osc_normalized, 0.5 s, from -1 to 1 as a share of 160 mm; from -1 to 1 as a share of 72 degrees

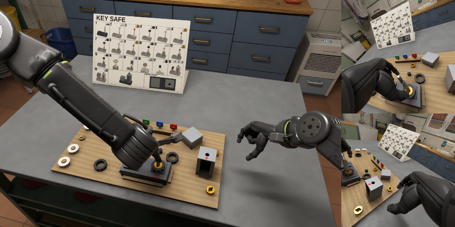R 508 -268 141, -17 37 -91, 91 42 0, 30, tips 13 10 105, 13 69 105, 6 36 62, -8 34 56, -18 33 50. L 451 -35 127, 18 -23 -96, -81 -59 -1, 30, tips 13 -10 104, 13 -68 105, 6 -36 62, -8 -34 55, -18 -33 50. Base. Camera 82 -174 638, 70 18 -69, 24 -97 -1

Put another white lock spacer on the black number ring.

[0.000, 0.001, 0.000, 0.000, 0.000, 0.000, 0.27, 0.000, 0.000, 0.000, 0.000, 0.000, 0.000, 0.000, 0.000, 0.000, 0.000, 0.000, 0.000, 0.000, 0.000, 0.000, 0.048, 0.605, -0.073, -0.047, -0.011, -0.367, 0.27, 0.000, 0.000, 0.000, 0.000, 0.000, 0.000, 0.000, 0.000, 0.000, 0.000, 0.006, 0.007, 0.000, 0.000, 0.000, 0.000, 0.000, 0.000]
